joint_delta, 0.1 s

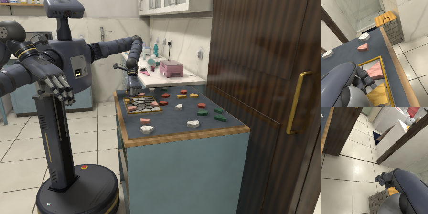R joints -28 75 71 115 87 -98 11, 367 -494 1099, 0 0 -100, 100 0 0, 96, tips 15 -12 123, 21 106 124, 4 106 125, -13 107 122, -28 104 102. L joints 106 57 -121 137 67 -34 44, 367 89 901, -14 -16 -98, -65 76 -3, 19, tips 15 -22 124, 15 -67 125, 7 -45 63, -10 -42 56, -22 -42 51. Torso joints 639. Base. Camera 869 -1061 1334, -25 90 -36, 96 27 1

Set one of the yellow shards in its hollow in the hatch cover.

L481498498494476505507485t502487497i502511497m500500500r500500500l501500500 B500500500
